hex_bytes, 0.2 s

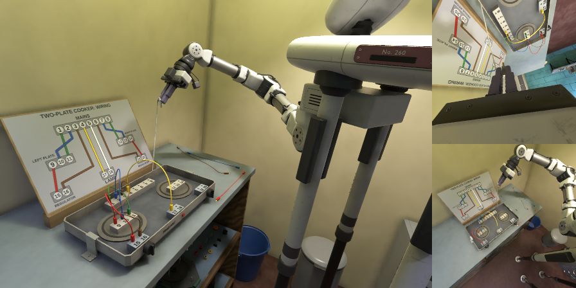R -180 185 909, -41 76 -50, 72 -6 -69, 7. Base. Camera 539, 3 35 94, 100 -9 0

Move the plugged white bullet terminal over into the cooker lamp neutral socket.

8D673D85B8727757EDFFF800800800
